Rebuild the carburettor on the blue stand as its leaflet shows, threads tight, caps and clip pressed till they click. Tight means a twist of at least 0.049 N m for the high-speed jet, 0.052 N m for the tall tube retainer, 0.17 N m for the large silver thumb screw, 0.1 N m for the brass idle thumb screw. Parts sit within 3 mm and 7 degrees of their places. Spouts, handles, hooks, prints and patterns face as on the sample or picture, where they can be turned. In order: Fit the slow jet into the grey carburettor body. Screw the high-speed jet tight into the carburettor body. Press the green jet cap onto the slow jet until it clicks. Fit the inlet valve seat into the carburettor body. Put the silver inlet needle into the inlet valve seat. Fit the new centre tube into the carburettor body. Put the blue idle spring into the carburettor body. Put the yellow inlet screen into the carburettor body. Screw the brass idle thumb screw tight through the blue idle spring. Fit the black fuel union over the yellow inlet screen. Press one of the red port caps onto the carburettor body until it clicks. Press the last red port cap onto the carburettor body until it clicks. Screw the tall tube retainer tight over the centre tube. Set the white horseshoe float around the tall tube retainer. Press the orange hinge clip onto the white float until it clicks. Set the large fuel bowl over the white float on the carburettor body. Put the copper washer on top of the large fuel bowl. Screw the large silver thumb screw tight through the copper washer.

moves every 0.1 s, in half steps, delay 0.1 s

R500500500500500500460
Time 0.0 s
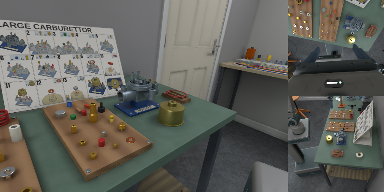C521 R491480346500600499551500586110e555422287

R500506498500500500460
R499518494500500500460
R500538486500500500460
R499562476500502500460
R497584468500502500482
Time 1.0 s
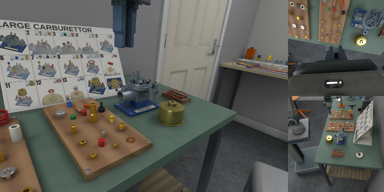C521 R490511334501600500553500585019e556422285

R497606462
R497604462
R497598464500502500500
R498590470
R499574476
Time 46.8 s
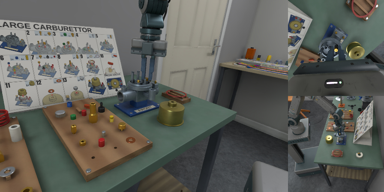C521 R504539386500600499598500481016e535437316

hold
hold
R500492500
R500480500
R491464493
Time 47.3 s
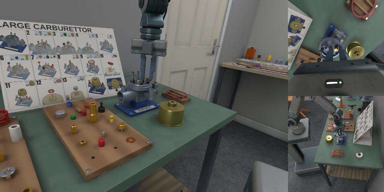C521 R504538386500600499598500481018e535437316

R475452481
R451458465500502500507
R428476446
R412500434500502500500
R405516431500502500500
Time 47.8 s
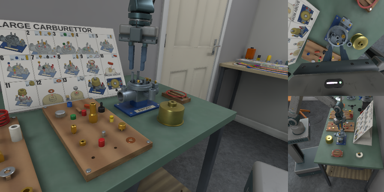C521 R493529378500600499598500480025e535434310

R405528431500504500500
R408536432
R412542434498502500500
R414546435498502500500
R419550441
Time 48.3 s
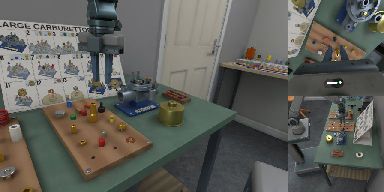C521 R470538360500600499597499477025e524437305

R428550448500502500500
R444548459
R462548473
R480542485500500502500
R491532493
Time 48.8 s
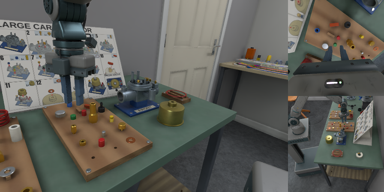C521 R455551349501600499597499476025e512445303

R500520498
R502512500
R500506500
R500502500
hold
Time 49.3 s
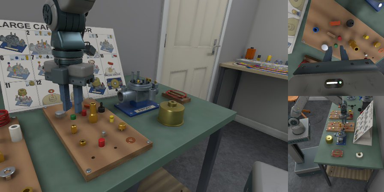C521 R455554349500600499597500476025e511446304

hold
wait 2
R500508500
R500514500
R500520500
R498518502
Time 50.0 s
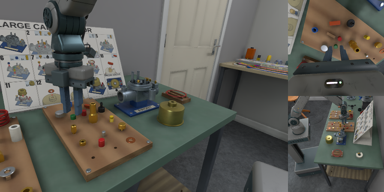C521 R455556349500600499597500476025e510446304

R500514500
R500508500
hold
hold
R500500500500500500475
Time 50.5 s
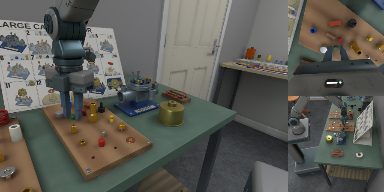C521 R455559349500600499597500476025e509447305

hold
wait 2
R500498500
R500488502
R505474503500502500500
R518456514500508500500
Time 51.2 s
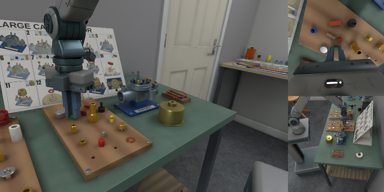C521 R455558349500600499597500476013e509447305

R536440525500514500500
R558436540500522500500
R574438550500530500500
R583446557500536498500
R585452559500538498500
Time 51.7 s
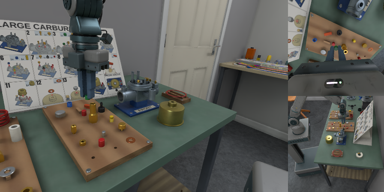C521 R467543358500600499591500459013e521439304

R585460559500538500500
R585466559500538500500
R581472555500534500500
R572480550500528498500
R558490540500520498500
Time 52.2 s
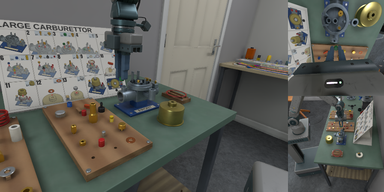C521 R487534371500600499575500434013e528435306

R545498532500514500500
R531504522500510500500
R520508513
R509510507
R503508504502502500500
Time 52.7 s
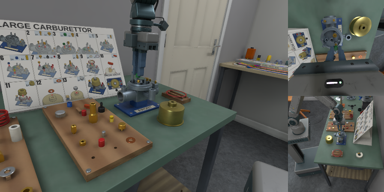C521 R497534379500600499566499425013e530435309

hold
R500500498500500500500
hold
hold
hold
hold
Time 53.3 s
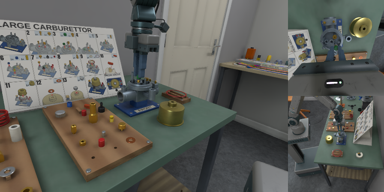C521 R497535379500600499566499425013e530435309

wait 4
R500502502
R500506502
R500510502
R500512500
R500512500
R500510500
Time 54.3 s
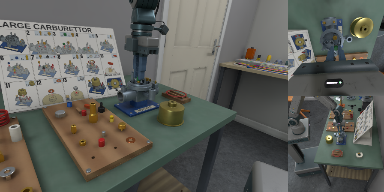C521 R498537380500600499566499425013e530436310

R500510500
R500512500
R500514500
R500518500
R500524500
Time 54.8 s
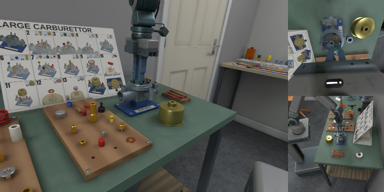C521 R497538380500600500566500425013e529437310

R500528500
R500532500
R500536500
R500540500
R500544500
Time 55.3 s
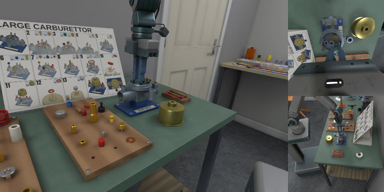C521 R497538379499600500566500425013e529437310

R498504502
hold
R498504502500500500500
hold
hold
hold
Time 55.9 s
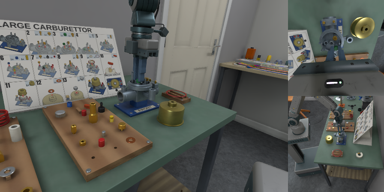C521 R497538379500600499566499425013e529437310

R500500502500500500500
hold
hold
hold
R500500500
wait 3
R500500500500500500510
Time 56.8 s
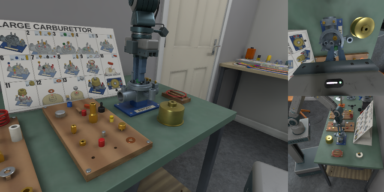C521 R497538379500600499566499425013e529437310

R500500500500500500507
R500498500
R500488500
R497478494500498500500
R488472475500490500500
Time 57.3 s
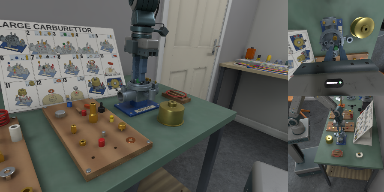C521 R497537380500600499566499425020e529436310

R477474455500482500504
R468486434500472500500
R465502422500466500500
R465512422500462500500
R467516426500462500500
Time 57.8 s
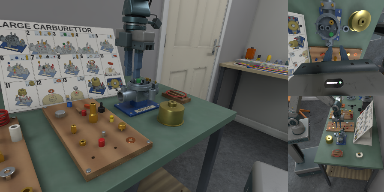C521 R492533367500600499578499438024e532432302

R468520432500462500500
R468522434500462500500
R468524434498462500500
R470524433498462500500
R470526433500462500500
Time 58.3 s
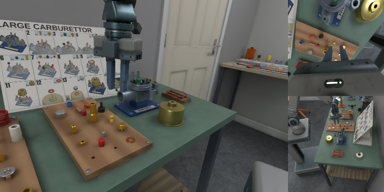C521 R484538349500600499595500468024e533430296

R468528434500462500500
R468532434500464500500
R468536434500464500500
R471536435500468500500
R473536439498472500500
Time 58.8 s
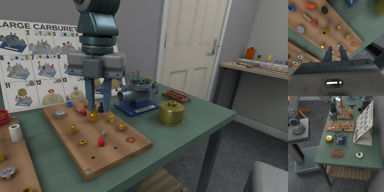C521 R476546332500600500600500500024e530430293

R479534452498480500500
R483530464500486502500
R491524477500490500500
R494518487500494500500
R497512496
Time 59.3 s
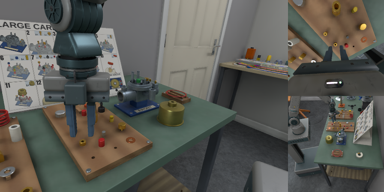C521 R471554321501600499598500518024e525432291

R498508498
hold
R500500500
hold
hold
hold
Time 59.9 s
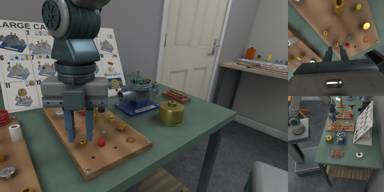C521 R471555320500600499598500519024e524433292

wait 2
R500508500
R500514500500498500500
R502520500
R500518500
R500514500
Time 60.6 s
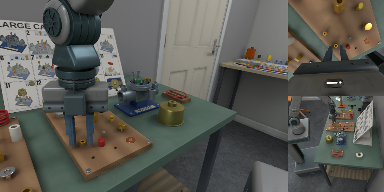C521 R471558320501600499598500520024e523434292

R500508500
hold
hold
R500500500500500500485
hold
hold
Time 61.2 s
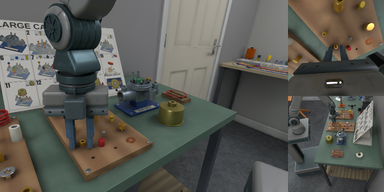C521 R471560320500600499598500520012e521435293

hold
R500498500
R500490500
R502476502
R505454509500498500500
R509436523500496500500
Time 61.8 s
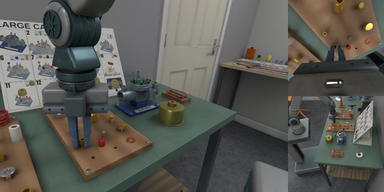C521 R471558320501600499598500520012e523434292

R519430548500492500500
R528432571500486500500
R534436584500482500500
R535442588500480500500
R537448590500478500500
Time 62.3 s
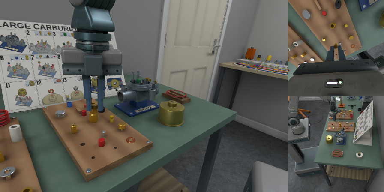C521 R476541333500600499596500529013e533429293

R538454594500478500500
R538456596502476500500
R538460596502476500500
R540466597500476500500
R540472597500476500500
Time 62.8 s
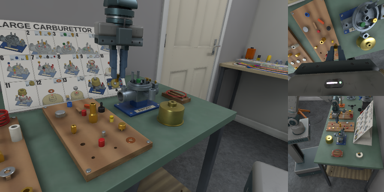C521 R485529357500600499588501548012e538429300

R540482597500478500500
R538492594502480498500
R534510584502484500500
R526526567500488500500
R516538540500492500500
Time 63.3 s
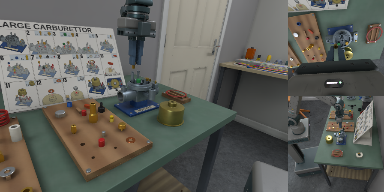C521 R495526381500600499578501563012e538434312

R507542519
R503534506
R500524500
R500514500
R500508498
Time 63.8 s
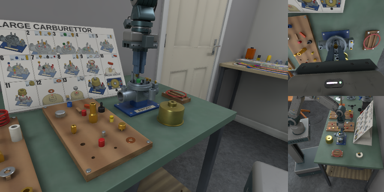C521 R497534387500600499575501566012e536438318

hold
hold
R500500500
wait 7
R498502502
R498504502
R498508500
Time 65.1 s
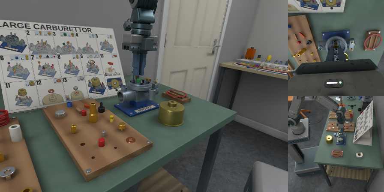C521 R497536387500600499575501566012e536438319

R500508500
R500508500
R500508500
R500510500
R500500500
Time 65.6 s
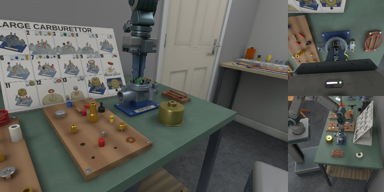C521 R497537387500600499575501566012e535439319

hold
hold
hold
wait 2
R500498500500500500510
R500498500500500500506
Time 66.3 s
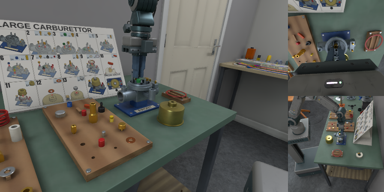C521 R497537387500600499575501566012e535439319

R500498500
R500494500
R500488500
R500486498
R502490498
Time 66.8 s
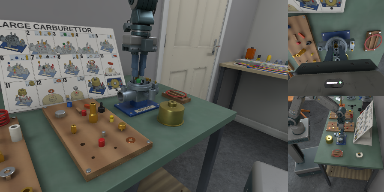C521 R497536387500600499575501566018e535438319

R502496500
R500498500500500500482
R500500500
R500500500
hold
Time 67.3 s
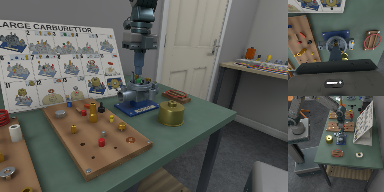C521 R497535387500600499575501566000e536438318

R500500500500510500500
R500500500500548500500
R500500500500586500500
R498500500500606500500
R498500500500600500500
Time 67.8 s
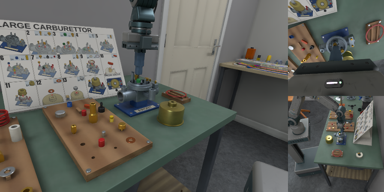C521 R497535387500600499595500531000e533438317

R500500500500564500500
hold
R500500498
hold
hold
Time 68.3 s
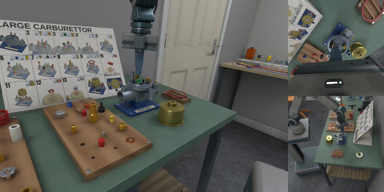C521 R497535387500600499600500493000e531438316

hold
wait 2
R500502500
R500506500
R500508500
R500510500
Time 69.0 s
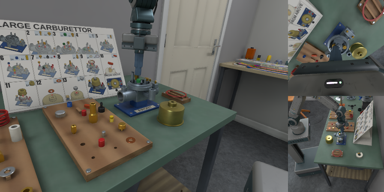C521 R496535387500600499600500494000e531439316

R500510500
R500514500
R500518502
R500520500
R500522500
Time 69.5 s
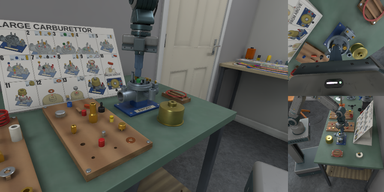C521 R497536387499600500600501494000e531439316

R500526500
R498528500
R498530500
R498532500
R500532500
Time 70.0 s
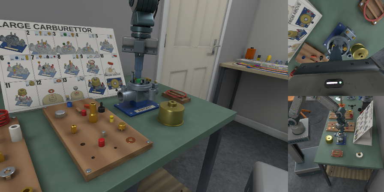C521 R497538387499600500600501493000e530439317

R500534500
R500538500
R500540500
R500542500
R498504502498500498500
hold
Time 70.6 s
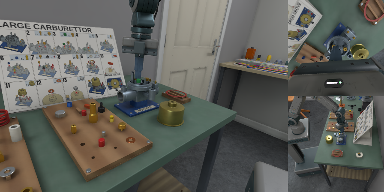C521 R497538387499600501600501494000e530439317

hold
hold
hold
hold
R501494496498500498500
R501480492
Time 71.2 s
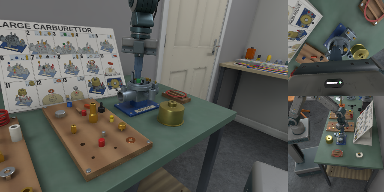C521 R496538387499600500600501493000e530439317

R494464475
R487460451500498500500
R477476424
R470496405500496500518
R469514395500496500500
